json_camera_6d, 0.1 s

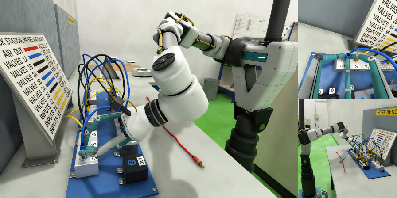R -167 130 428, -85 45 27, 12 -34 93, 6, tips 0 -15 197, 5 5 197, -4 5 197. Base. Camera 354, 6 -94 -35
{"arm": {"position": [-0.167, 0.130, 0.428], "rotation": [-0.515, -0.823, -0.239, 0.115, -0.342, 0.933], "gripper": 0.006, "thumb": [0.000, -0.015, 0.197], "index": [0.005, 0.005, 0.197], "middle": [-0.004, 0.005, 0.197]}, "base": [0.000, 0.000, 0.000]}

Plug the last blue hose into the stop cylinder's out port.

{"arm": {"position": [-0.164, 0.138, 0.430], "rotation": [-0.561, -0.796, -0.228, 0.106, -0.343, 0.933], "gripper": 0.035, "thumb": [0.000, 0.021, 0.181], "index": [-0.014, -0.022, 0.183], "middle": [0.014, -0.021, 0.182]}, "base": [0.000, 0.000, 0.000]}
